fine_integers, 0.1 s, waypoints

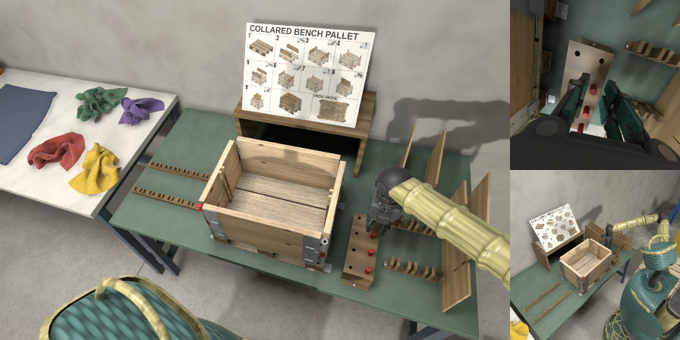R 664 -277 141, 0 0 -100, 9 -100 0, 28. Base. Camera 136 -205 1062, 51 33 -79, 41 -90 -11
66369,-27660,14069,31377,1359,-44,2812,0,0,0

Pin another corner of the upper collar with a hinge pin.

66463,-27721,10968,31367,1209,-33,2811,26,0,-12
